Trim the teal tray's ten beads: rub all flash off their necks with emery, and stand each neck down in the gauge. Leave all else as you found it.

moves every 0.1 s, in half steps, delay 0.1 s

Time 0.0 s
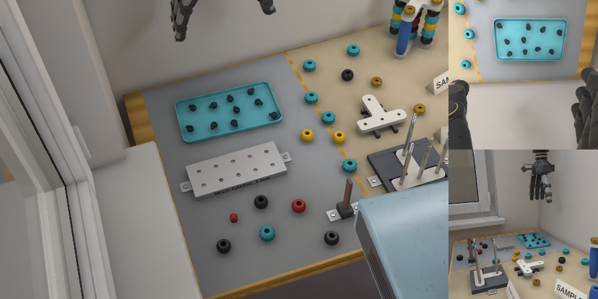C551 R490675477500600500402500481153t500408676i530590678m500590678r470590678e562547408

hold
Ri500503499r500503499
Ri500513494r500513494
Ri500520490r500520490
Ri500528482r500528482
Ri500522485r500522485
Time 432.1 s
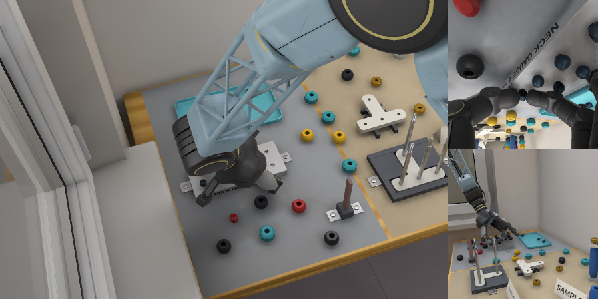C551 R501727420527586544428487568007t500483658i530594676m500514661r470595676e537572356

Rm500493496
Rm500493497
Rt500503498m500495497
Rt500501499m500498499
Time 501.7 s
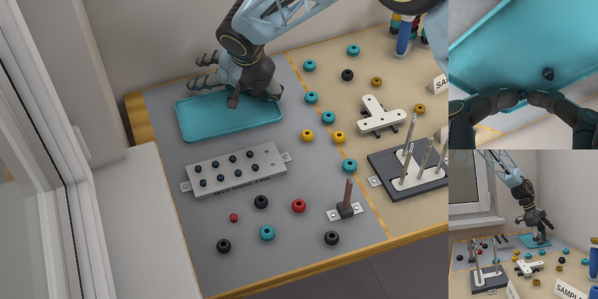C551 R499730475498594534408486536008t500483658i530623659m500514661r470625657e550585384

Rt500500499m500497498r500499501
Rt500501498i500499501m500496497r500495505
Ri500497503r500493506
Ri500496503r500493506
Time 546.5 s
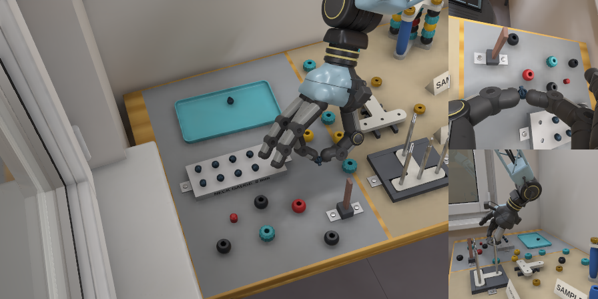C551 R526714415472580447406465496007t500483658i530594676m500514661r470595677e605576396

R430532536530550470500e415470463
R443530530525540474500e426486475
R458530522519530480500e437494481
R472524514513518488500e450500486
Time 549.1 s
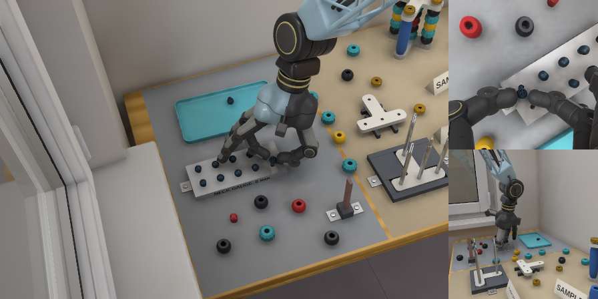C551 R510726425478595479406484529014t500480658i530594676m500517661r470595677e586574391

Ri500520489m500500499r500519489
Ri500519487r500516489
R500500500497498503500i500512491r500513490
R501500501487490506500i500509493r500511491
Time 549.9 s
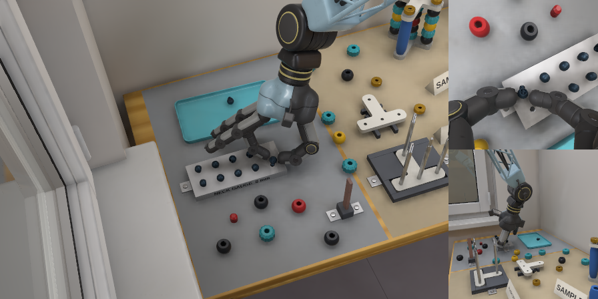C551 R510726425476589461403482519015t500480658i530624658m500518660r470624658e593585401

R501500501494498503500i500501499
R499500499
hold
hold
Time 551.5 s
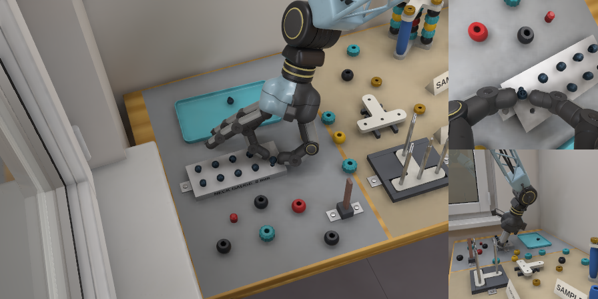C551 R510726425471586459405481525014t500480658i530625657m500518660r470624657e595586402

hold
Rt500502500m500498500
Rt500505500m500495500
Rm500495500
Rt500505500m500495500
Rt500500499m500499499
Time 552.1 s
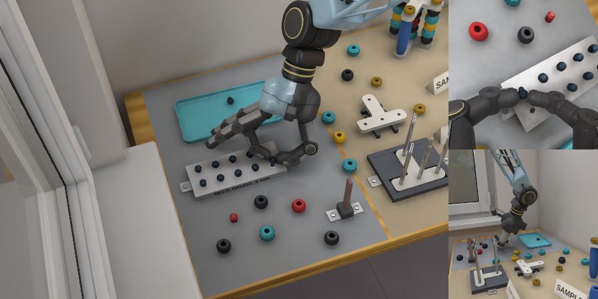C551 R510726425471586459405481525008t500483658i530625657m500515661r470624657e595586402

Rt500501498i500497503m500496497r500497503
Rt500502497i500494505m500494496r500493506
Rt500503498i500493506m500494497r500493506
R500496500i500492506m500495498r500492506
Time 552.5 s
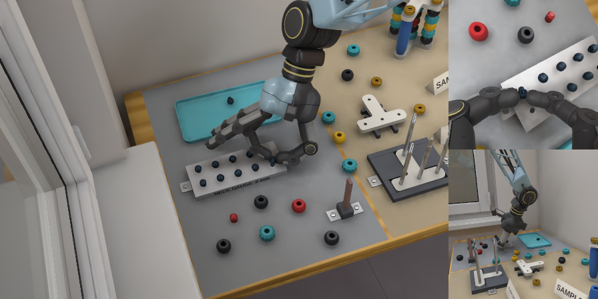C551 R510726425471586459405481525008t500483658i530622659m500514660r470622659e595586402

R500484500i500492506r500492506
R500472500i500492506r500492506
R500478500i500492505r500492505
Ri500492505r500492505
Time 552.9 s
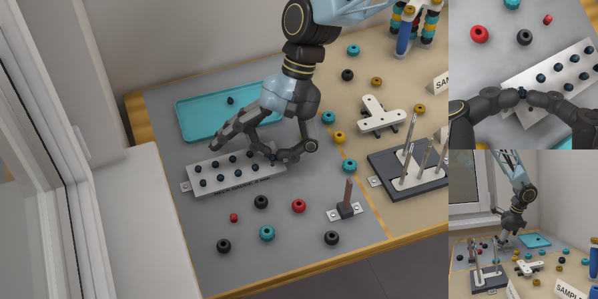C551 R510723425471586459405480525008t500483658i530612667m500514660r470612667e596583401

Ri500492505r500493504
Ri500493504r500493504
R501498499i500494504r500494503
hold
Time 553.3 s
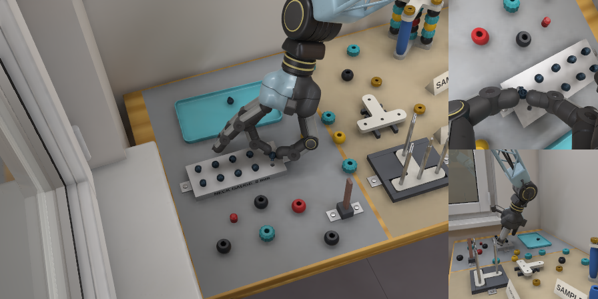C551 R510722425471586459405481525008t500483658i530603672m500514660r470603672e596583401

hold
hold
R510486491492492500500t500506497i500501499m500492496r500502499
R522474480480482502500t500509495i500500499m500487493r500501500
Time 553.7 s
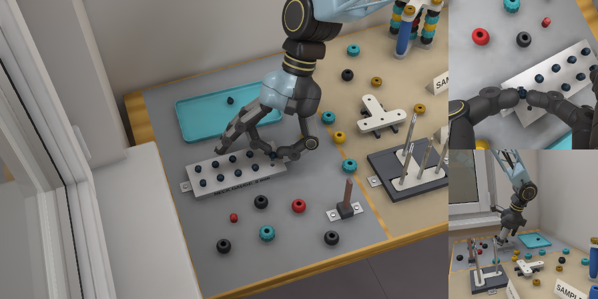C551 R511722424471586458405481525008t500483658i530600674m500514660r470600674e596583401

R540468467466470504500t500510494i500499500m500485492r500498501
R558468453453460505500i500496502r500496502
R565468447445456501500i500496502r500495502
R565466444442454498500i500496502r500496502
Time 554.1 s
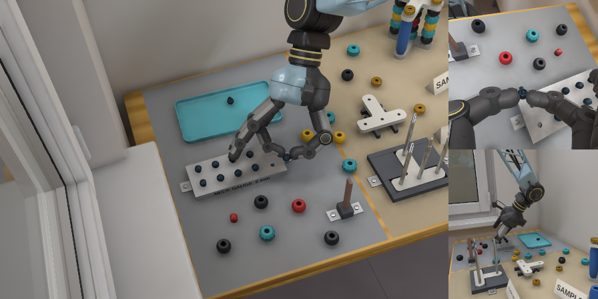C551 R520715416483571432402482507008t500483658i530599674m500514660r470599674e601593408

R561468442441454494500i500497501
R561470442445454490500
R552484453458466489500
R540500464475480493500
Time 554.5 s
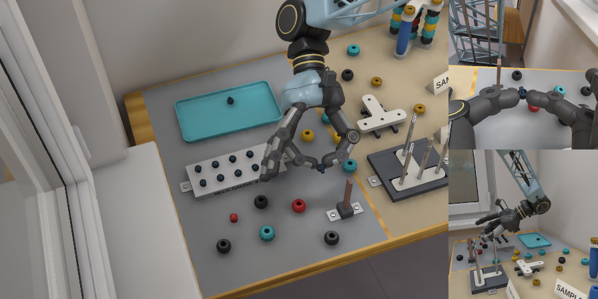C551 R534708403511540409403484482008t500483658i530595676m500514660r470595676e597606414

R525506480
R510504491496496498500
hold
hold
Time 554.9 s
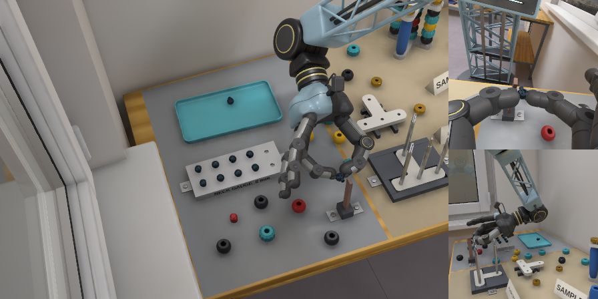C551 R538708399517533407404484477008t500483658i530595676m500514660r470595676e597608415

hold
R504500499
R506502497
R507508496
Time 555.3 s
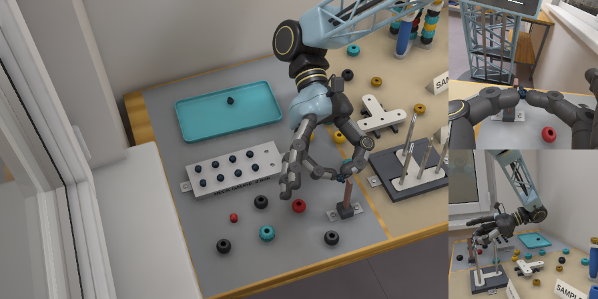C551 R539708399517532407404485477008t500483658i530595676m500514660r470595676e597608415

R504516496
R503528497
R503538500
R503544500
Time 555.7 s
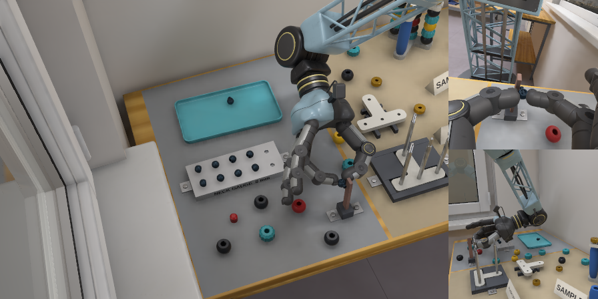C551 R539713399517532407404485477008t500483658i530595676m500514660r470595676e597610415

R503544500
R499536501
R497522503
R496498501
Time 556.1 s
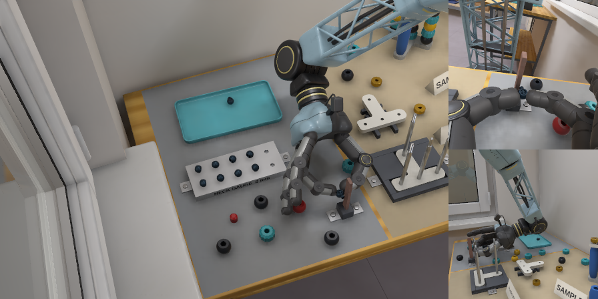C551 R539721399517532407404485477008t500483658i530595676m500514660r470595676e596616418

R499476499
R500456500
R501446501
R501450499500502500500
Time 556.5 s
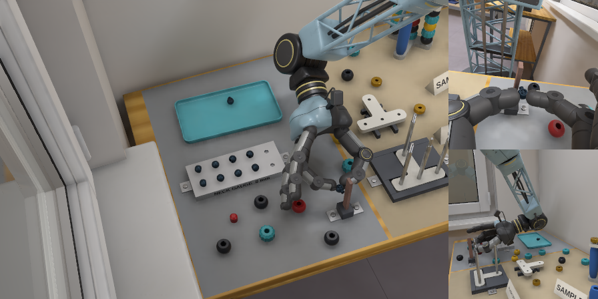C551 R539715399517533407404485477008t500483658i530595676m500514660r470595676e596613417

R501464499
R504488499
R504510499
R503530497
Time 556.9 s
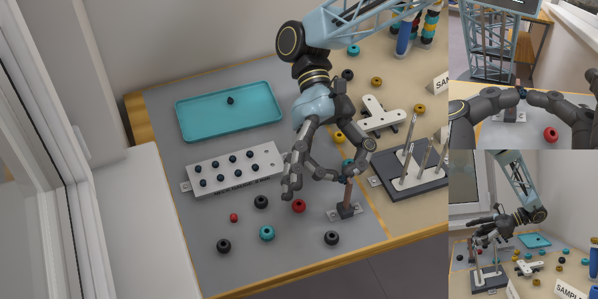C551 R539709399516533407404485478008t500483658i530595676m500514660r470595676e598608415

R503540500
R503546500
R501544499
R499536501
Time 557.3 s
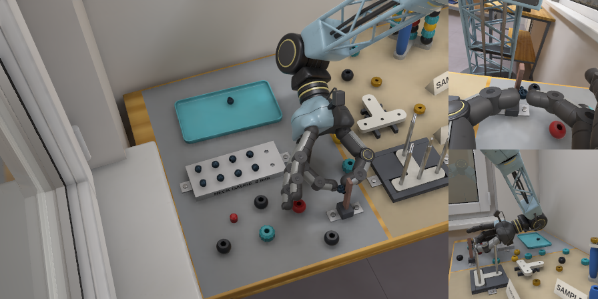C551 R539717399517532407404485478008t500483658i530595676m500514660r470595676e597613417

R497522503
R496500501
R497476500
R500456500
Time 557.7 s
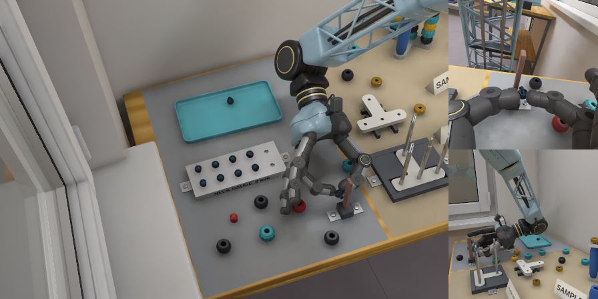C551 R539720399517532407404485478008t500483658i530595676m500514660r470595676e596617418

R503446500
R501452499
R501464499
R501488499
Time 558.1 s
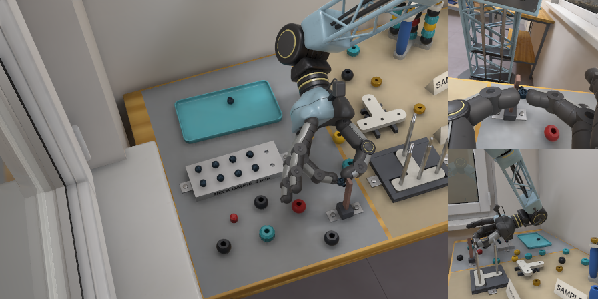C551 R539709399516533407404485478008t500483658i530595676m500514660r470595676e598608415

R504510499
R504530499
R503540500
R503546500
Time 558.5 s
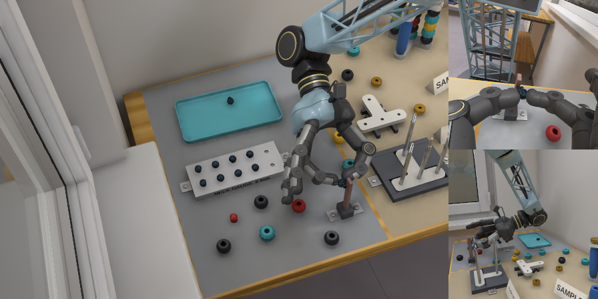C551 R539714399517532407404485478008t500483658i530595676m500514660r470595676e597611416

R501544499
R499534501
R497522503
R496498501
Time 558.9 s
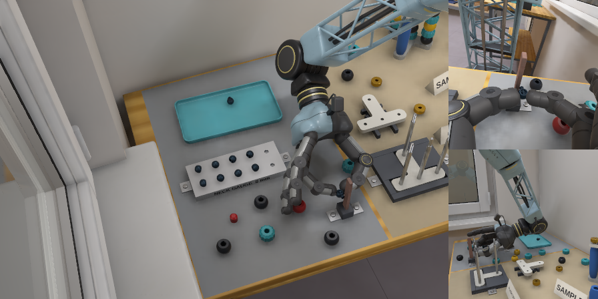C551 R539721399517532407404485478008t500483658i530595676m500514661r470595676e596617418

R499476501
R500456500
R500448500
R500452500
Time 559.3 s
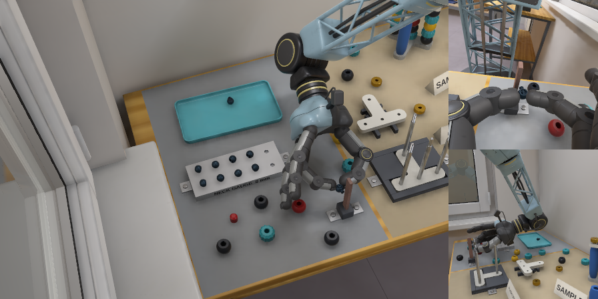C551 R539713399516533407404485478008t500483658i530595676m500514661r470595676e597611416

R499466501
R497482503
R497492503
hold
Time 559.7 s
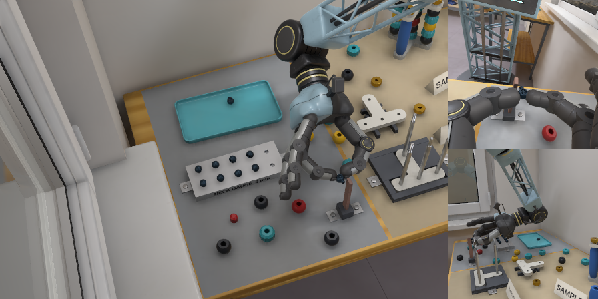C551 R538709399516533407404485478008t500483658i530595676m500514661r470595676e597608415

R500498500
hold
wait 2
R498502507
R496502514500500503500
